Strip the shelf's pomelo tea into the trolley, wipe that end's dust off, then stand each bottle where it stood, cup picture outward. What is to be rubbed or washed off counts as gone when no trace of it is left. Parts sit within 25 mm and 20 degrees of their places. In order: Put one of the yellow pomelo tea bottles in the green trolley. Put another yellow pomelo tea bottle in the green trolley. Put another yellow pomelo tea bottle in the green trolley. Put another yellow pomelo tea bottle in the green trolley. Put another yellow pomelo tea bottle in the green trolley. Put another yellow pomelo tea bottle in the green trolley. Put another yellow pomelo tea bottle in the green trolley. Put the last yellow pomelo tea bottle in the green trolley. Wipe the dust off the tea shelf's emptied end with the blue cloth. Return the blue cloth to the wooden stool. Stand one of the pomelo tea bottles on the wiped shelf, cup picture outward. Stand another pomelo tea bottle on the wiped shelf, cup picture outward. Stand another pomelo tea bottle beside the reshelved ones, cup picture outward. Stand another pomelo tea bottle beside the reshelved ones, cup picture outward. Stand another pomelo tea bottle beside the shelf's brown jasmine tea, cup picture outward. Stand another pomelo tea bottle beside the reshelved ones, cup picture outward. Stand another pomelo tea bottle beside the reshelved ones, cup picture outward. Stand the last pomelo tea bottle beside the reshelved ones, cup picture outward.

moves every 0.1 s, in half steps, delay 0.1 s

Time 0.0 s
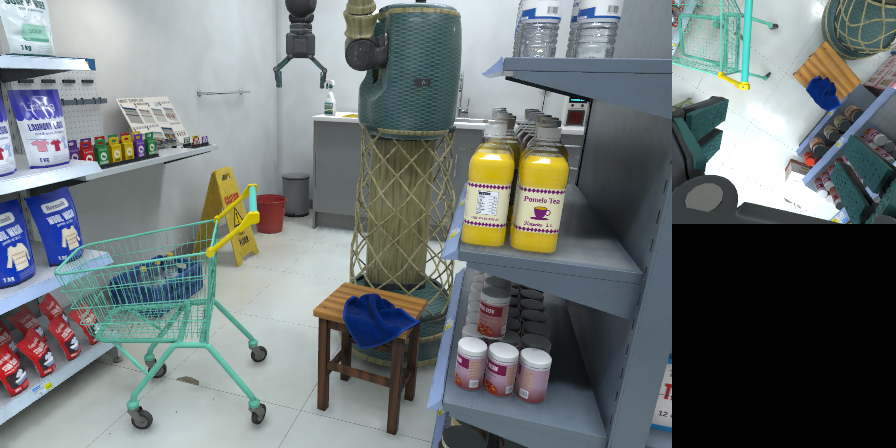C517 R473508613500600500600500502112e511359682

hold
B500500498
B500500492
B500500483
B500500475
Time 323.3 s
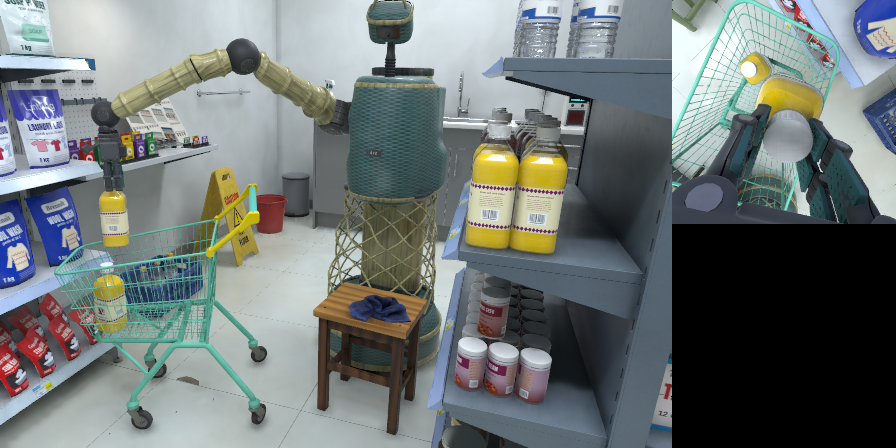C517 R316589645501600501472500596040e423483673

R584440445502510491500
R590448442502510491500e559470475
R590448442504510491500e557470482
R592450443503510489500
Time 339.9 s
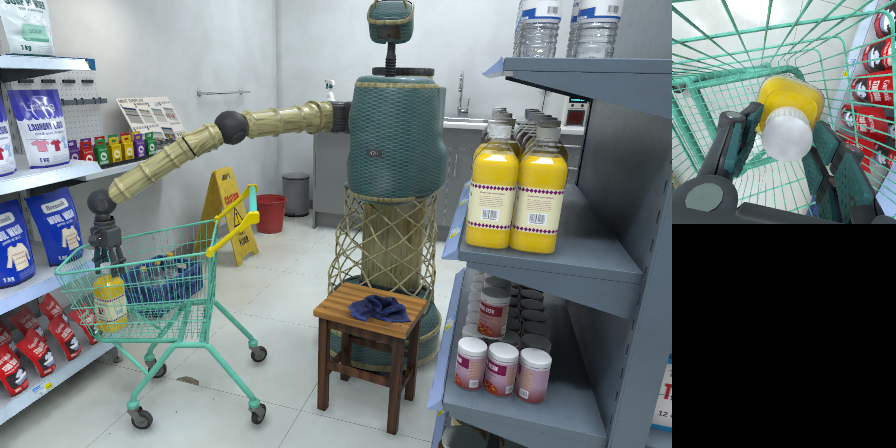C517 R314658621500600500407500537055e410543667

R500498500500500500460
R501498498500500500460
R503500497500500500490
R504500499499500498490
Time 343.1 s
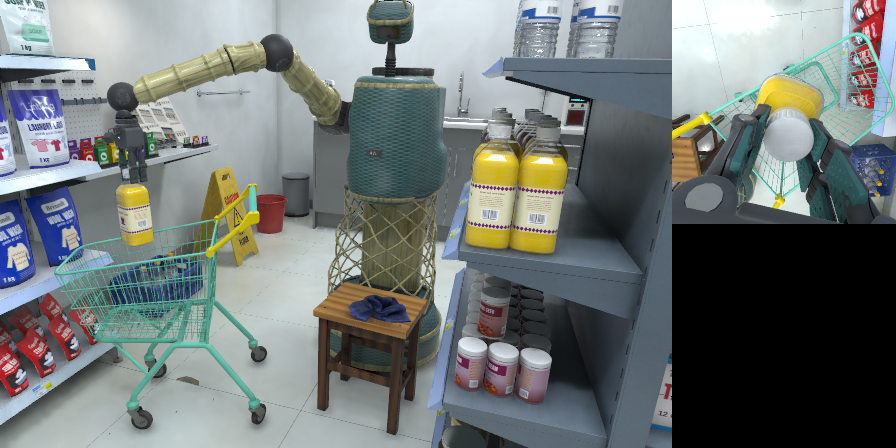C517 R352574608503600503427500569040e458480653

R604454464505526495500e579476486
R605454466505526495500e571470495
R603454469505526495500e572470498
R603454469504526493500e570478497
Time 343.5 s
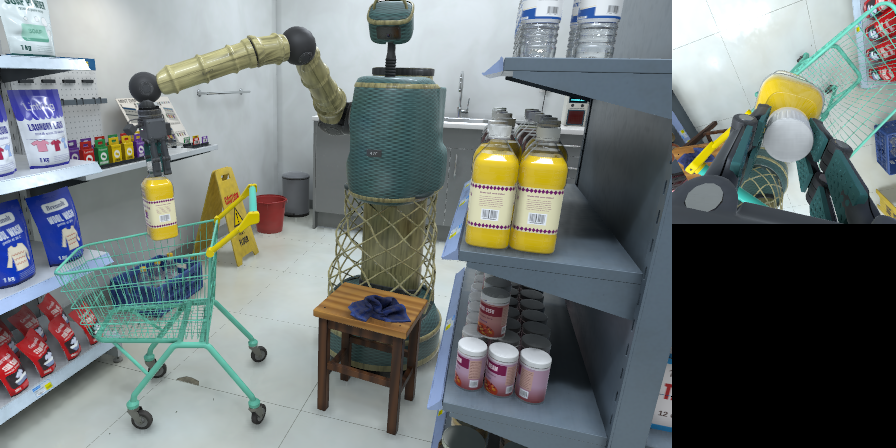C517 R374566600508600506442500582040e475474651

R603454469506526490500e566482498
R604454471506524490500e564484499
R605454473506524490500e553472510
R605454475505524488500e533452528
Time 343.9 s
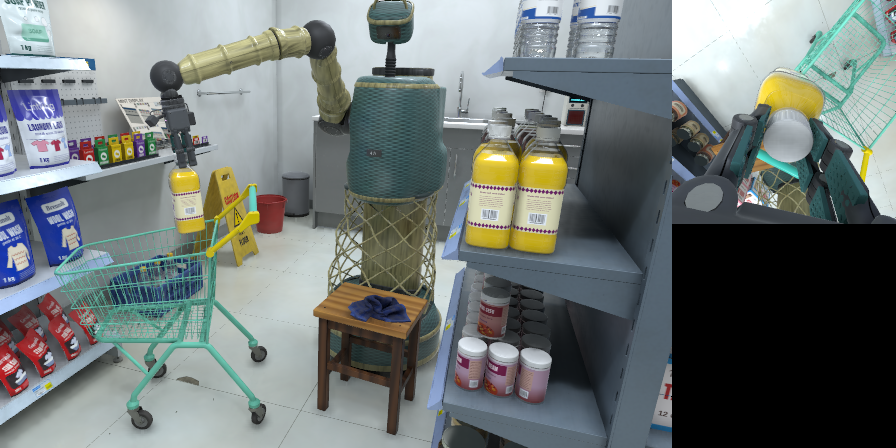C517 R397558594515599507459500591040e489470652

R603452475504522484500e517442537
R604452477503522482500e502436545
R606452479505522482500e499438548
R607450480503520481500e496444547
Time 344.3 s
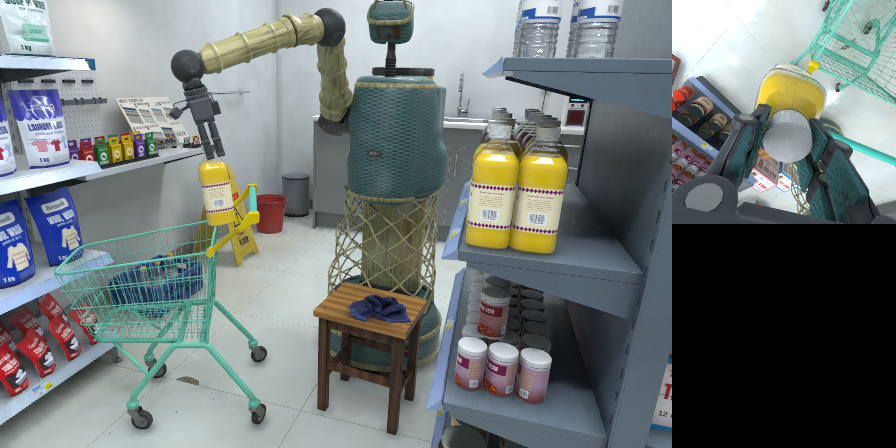C517 R416551589525597508473499596040e492460658

R605450483502518477500e499454540
R606452485503518474500e491456542
R606454485503518474500e496462537
R603454483501516475500e494462537
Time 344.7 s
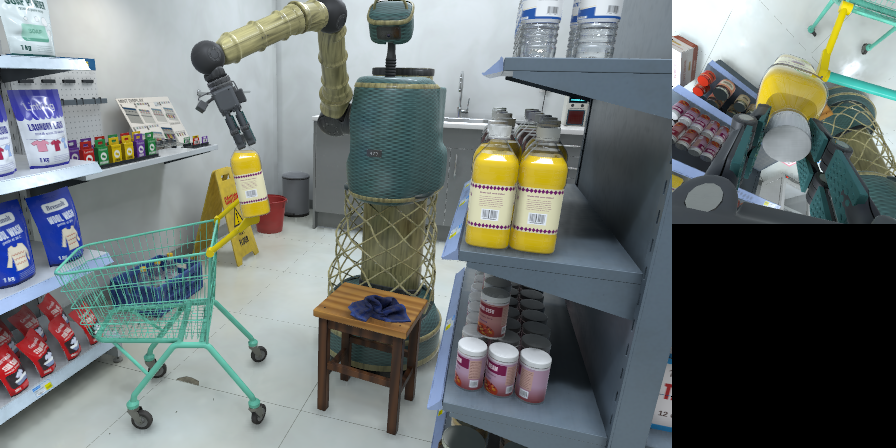C517 R442541585543590505489499599040e492448669

R607456482501516475500e489464536
R609460480501516473500e498472530
R609464480500514471500e490474530
R608464478498514471500e478474533
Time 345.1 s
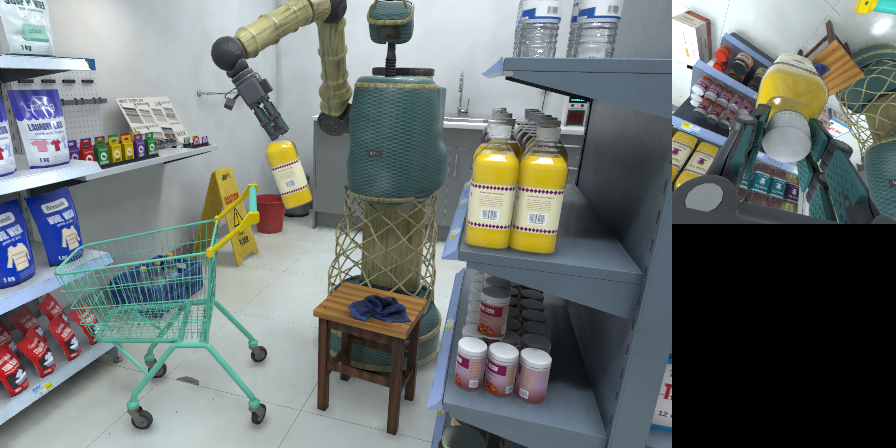C517 R462535581557582500500500600040e493443674

R607464480498512471500e487480527
R608464478498512469500e499486517
R610468477500512469500e503490510
R608472476498512469500e505492509
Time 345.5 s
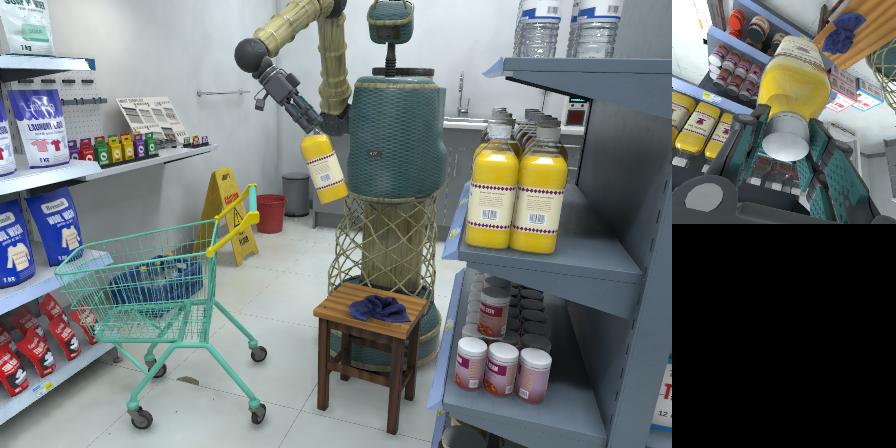C517 R489528576573568492511500599040e493438680

R606472477496512470500e507494509
R608472476494512471500e484492511
R609476474494512471500e464494512
R611478473494512471500e474498505
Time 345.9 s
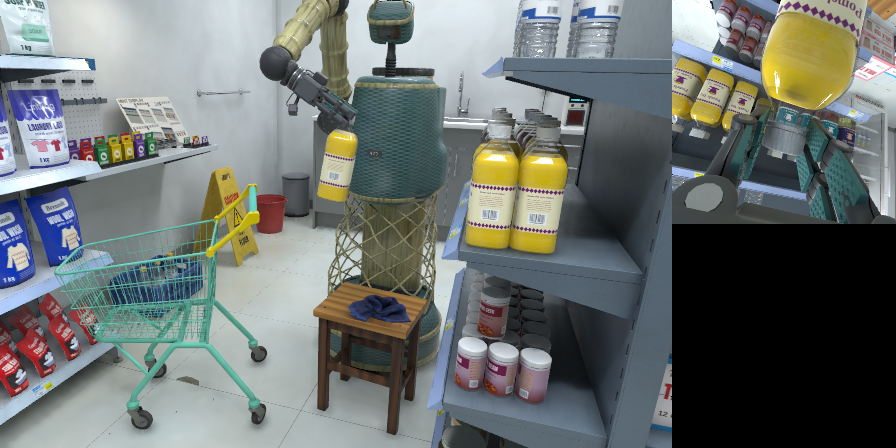C517 R510525571583554485518500598040e493437682

R609478476494510471500e495504495
R611478475494510473500e502506491
R607480474494510473500
R603480475494510472500
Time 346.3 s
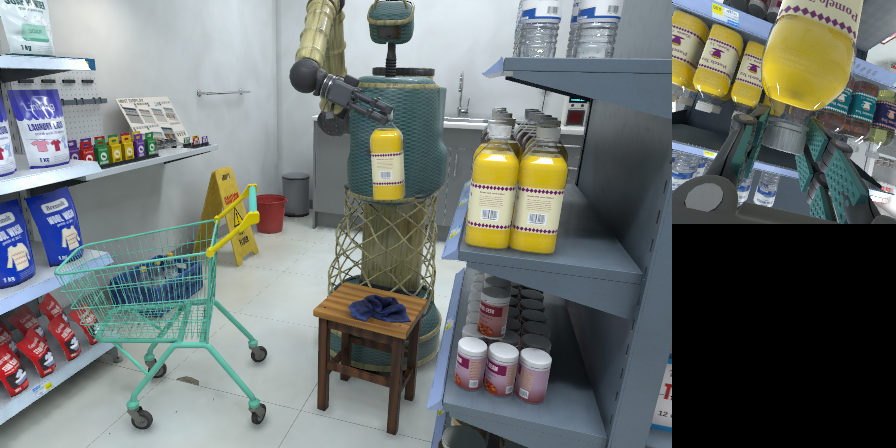C517 R537521564591533475527500596040e492438680

R597482475492508473500
R589486477494506477500
R573490479495504481500
R558492484496502485500
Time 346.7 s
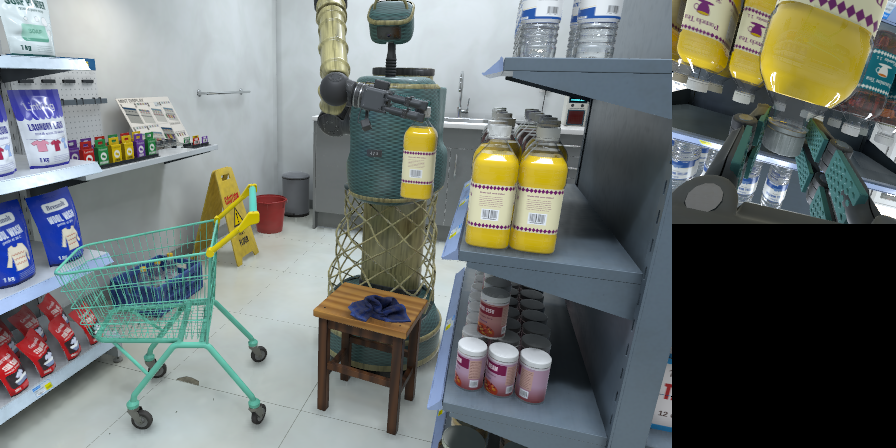C517 R557519559594516469532500595040e494441676

R542494488497502488500
R527494492
R513492496499500496500
R504492501
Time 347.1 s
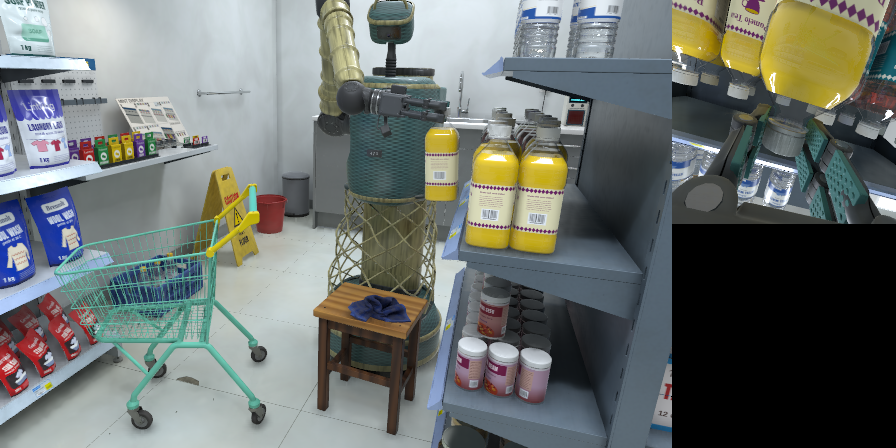C517 R565519557594510467533500595040e495444673

hold
hold
hold
R500494500499500496500
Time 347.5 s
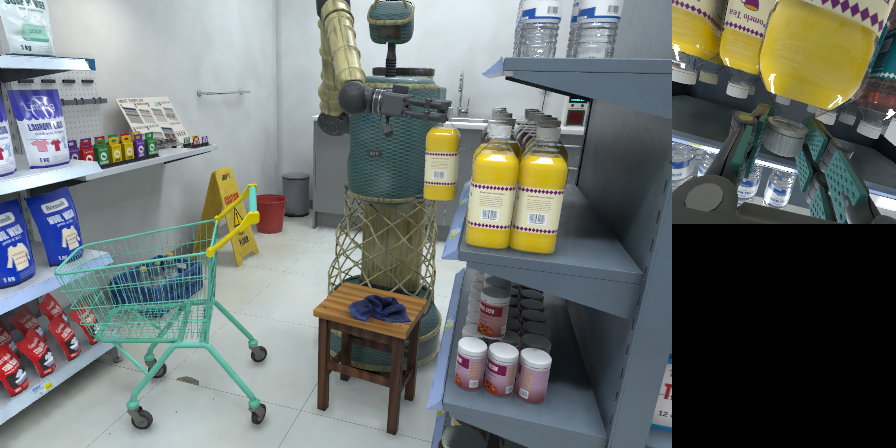C517 R565519556594510468533500595040e495444673

R502494499
R508496498
R521498494e496508493
R537500490e481514485
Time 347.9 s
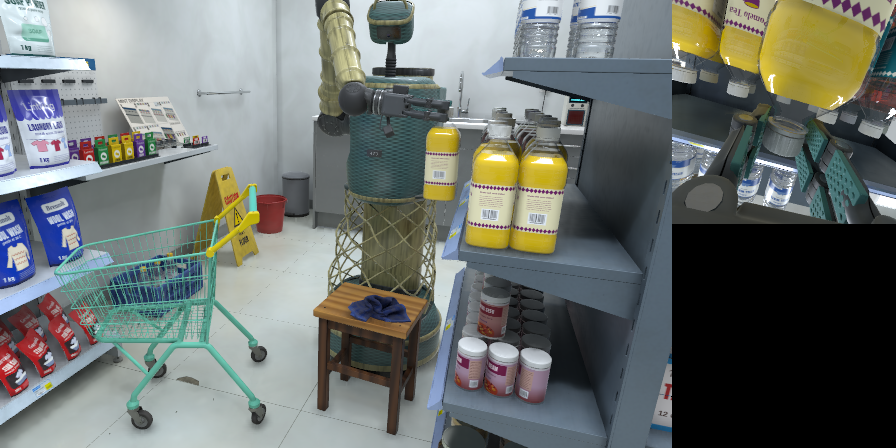C517 R566519556594509468532500595040e495444672

R550500484498500499500e486520479
R564498478e489528474
R578498476e500532469
R586498474e505536465
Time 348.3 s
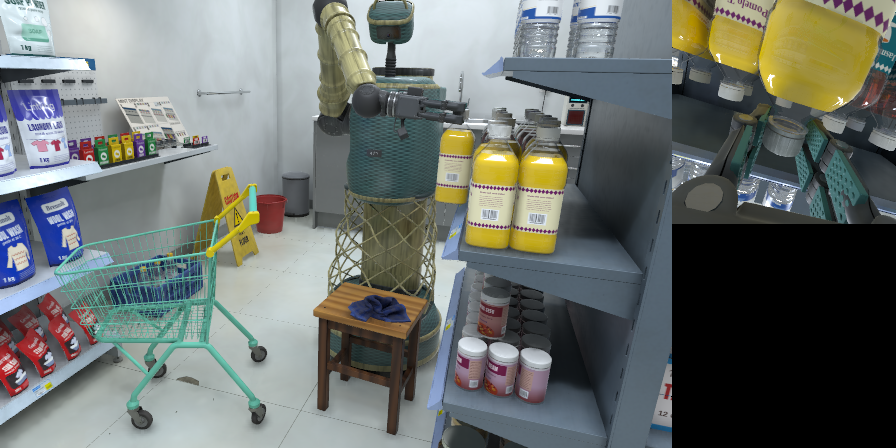C517 R577520552594509468532502595040e493449668

R582498473e505538465
R573498478e510534470
R558500484e501532473
R542502488e495530476
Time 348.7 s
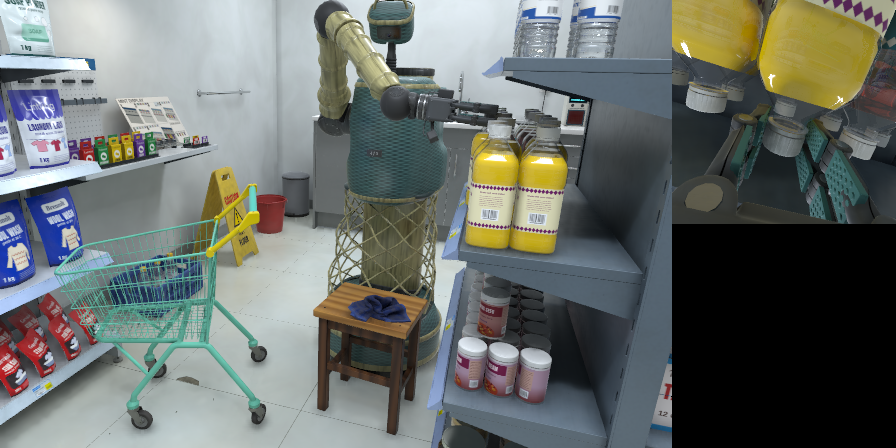C517 R596521546594509468532501595040e495459659

R527504492e500522484
R516508498e504514491
R507504502500500500500e501506496
R501504502
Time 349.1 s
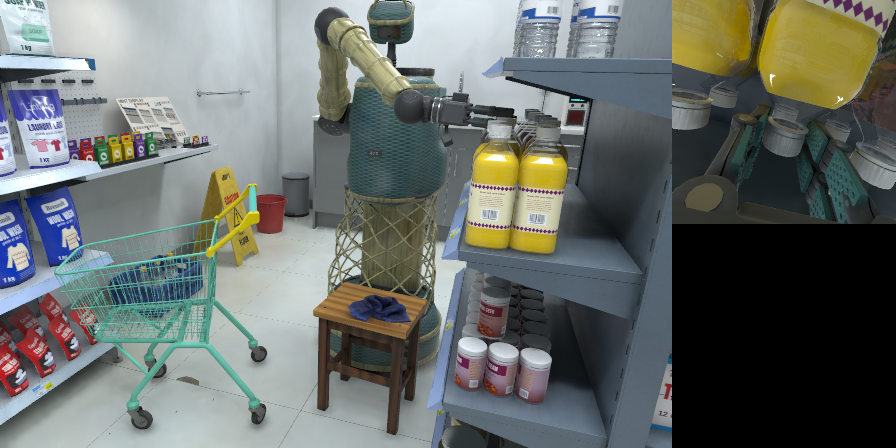C517 R601522544594508468532502595040e496462657

hold
R502504499
hold
R502508499502500501515
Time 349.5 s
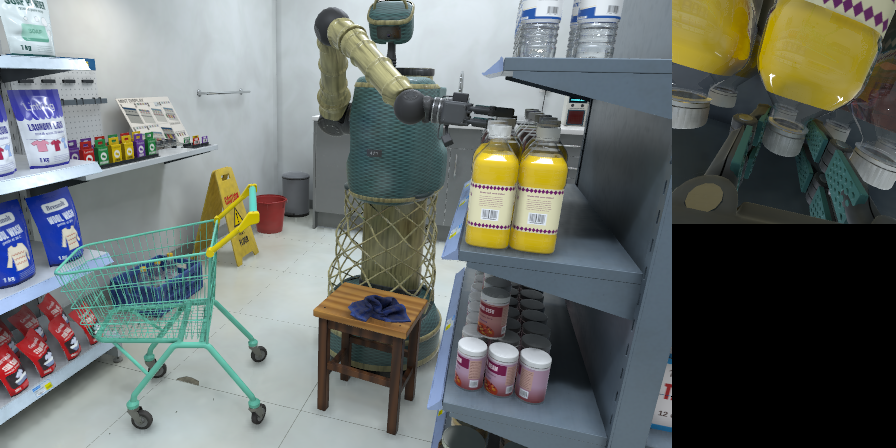C517 R601522544594508468532502595040e496462657

hold
R500504500
R498500501500500500500
hold
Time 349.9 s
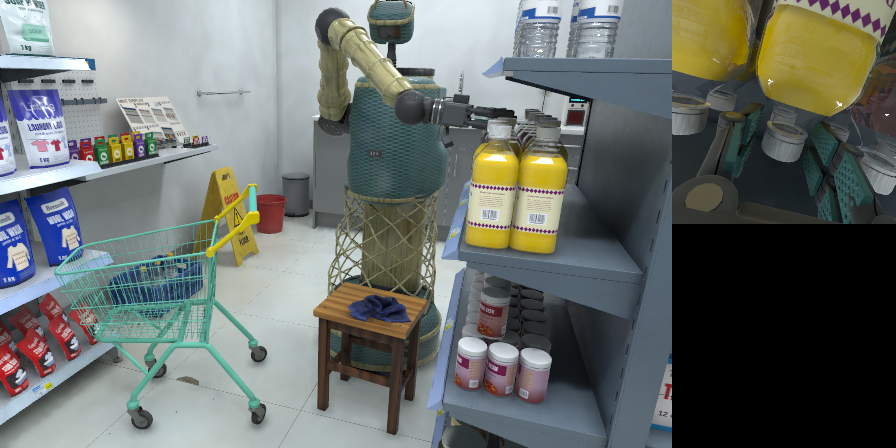C517 R601523544594509468532501595055e496462656

hold
R496500501
R487498506
R468494511
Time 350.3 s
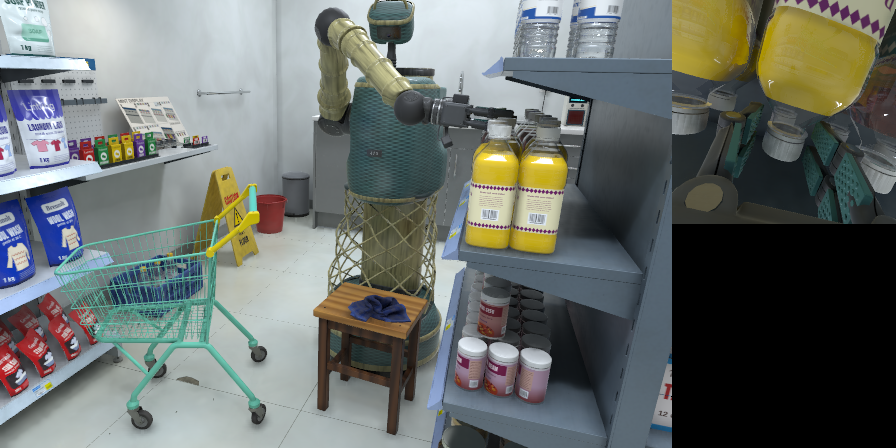C517 R601523544594509468532501595055e496462657

R449490518
R430488526502500499500
R415490530e440472529
R406492526504502505500e442468537
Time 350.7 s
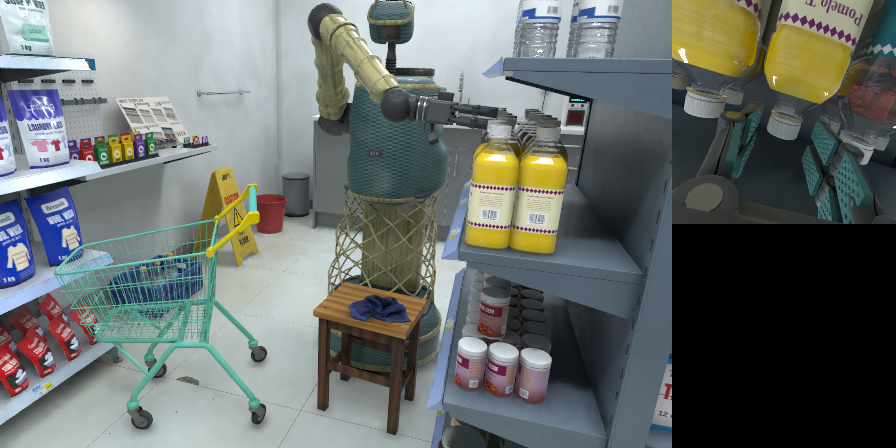C517 R588521549594509467533500594055e485456662

R399492518506506513500e461456546
R399490510508508521500e486448554
R399490501511512526500e509444556
R395494496514514529500e526444555
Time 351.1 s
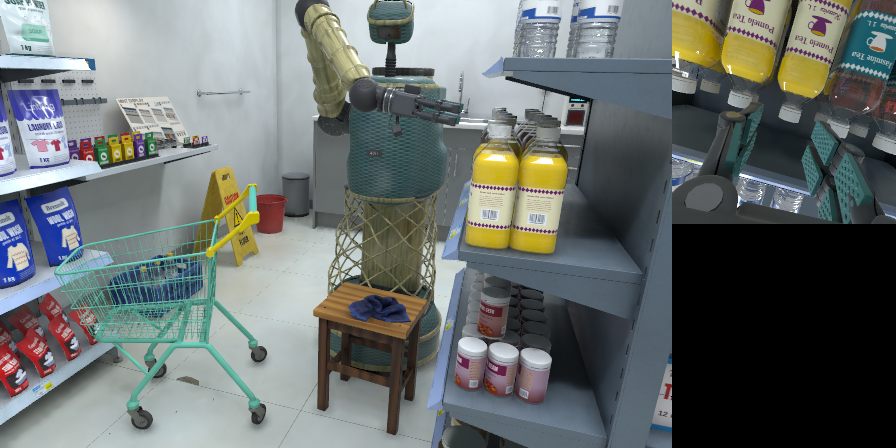C517 R566520552591520463538500593055e480446673

R395494494515516531500e535448550
R403494494514514529500
R417494494511512524500
R436496495509510518500
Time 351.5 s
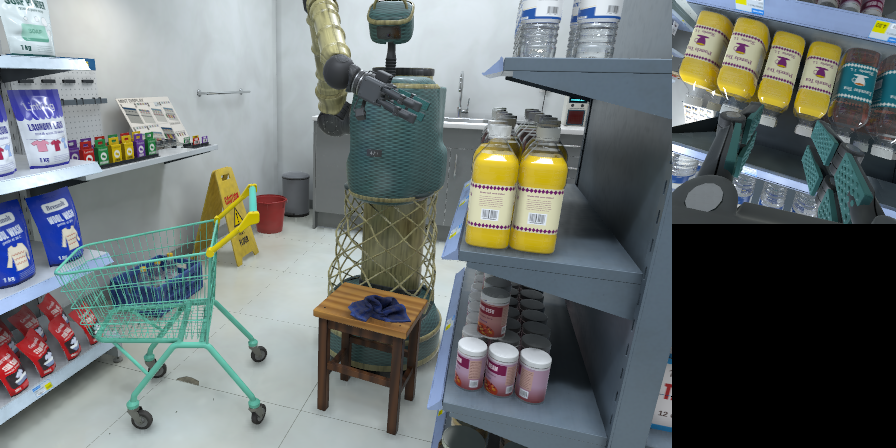C517 R546519551581540458547499588055e485438681

R458498497508508512500
R479498498504504507500
hold
hold
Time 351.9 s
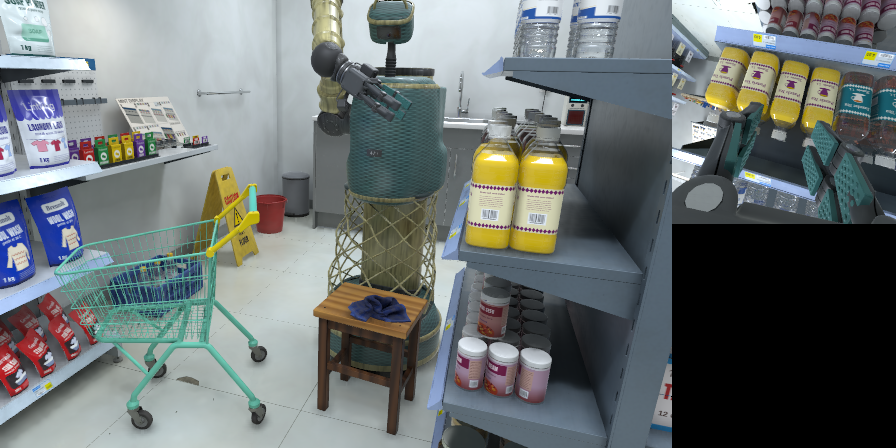C517 R536518551575550456551500586055e490435684

R502498499
R502498501
hold
hold
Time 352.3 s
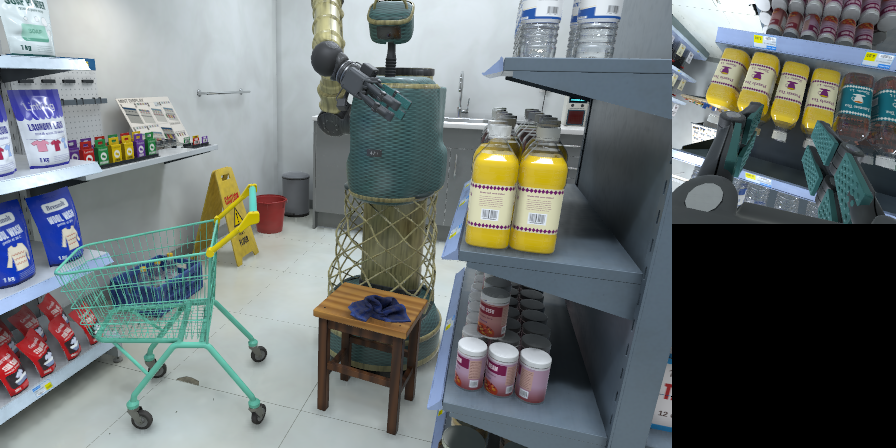C517 R536518551574550456551500586055e491435684

hold
hold
hold
hold
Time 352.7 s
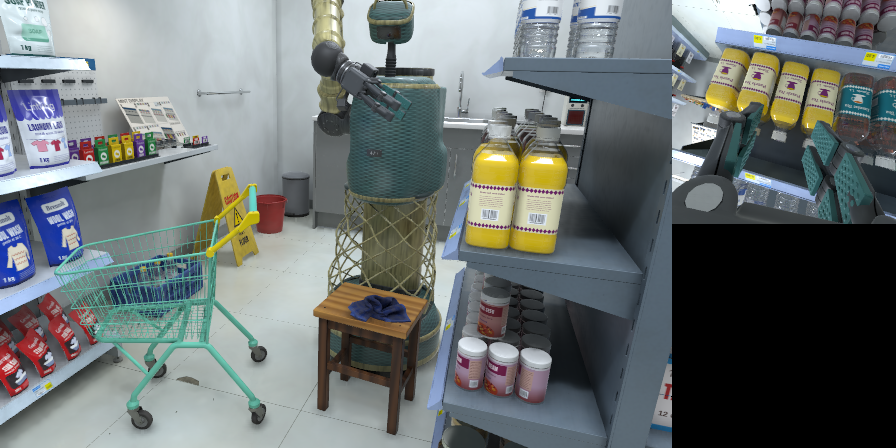C517 R536518551574550456551500586055e491435684

hold
hold
hold
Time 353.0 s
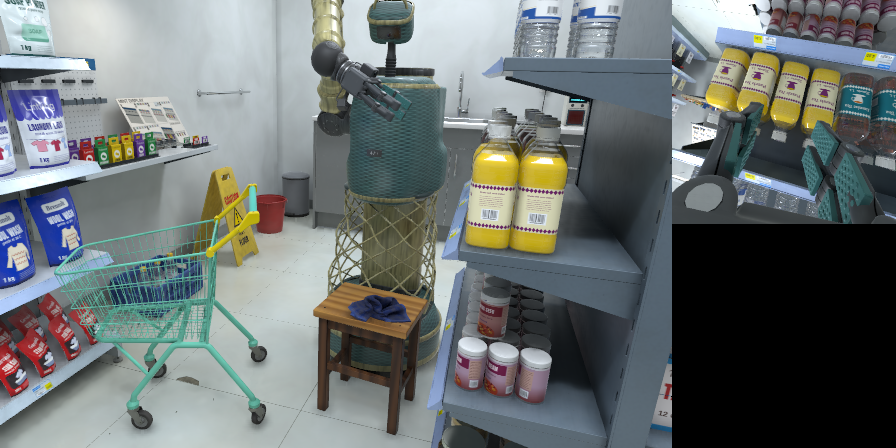C517 R536518551574550456551500586055e491435684

hold
hold
R500500500
done
